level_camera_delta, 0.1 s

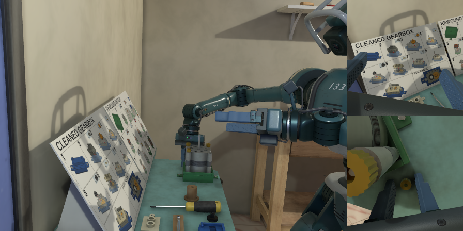R 76 437 1206, -4 99 -17, -97 0 23, 30. L 128 155 716, -93 7 37, 37 38 85, 110. Base. Camera 453, 1 20 98, 100 -4 0

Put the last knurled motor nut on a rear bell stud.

R500500500500500500478 L500500500
